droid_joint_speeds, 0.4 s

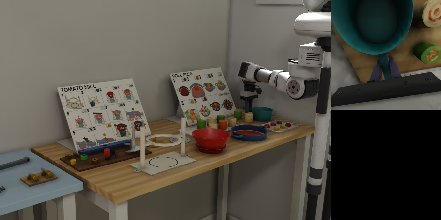R joints 24 93 106 52 77 79 -61, 680 -513 33, -1 -1 -100, 24 97 -1, 20. Torso joints 687. Base. Camera -236 1745 622, 54 -81 -24, -83 -56 1

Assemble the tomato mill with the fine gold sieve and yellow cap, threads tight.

[-0.02, 0.09, -0.04, 0.04, -0.03, 0.07, -0.01, 1.00, 0.000, 0.000, 0.000, 0.000]
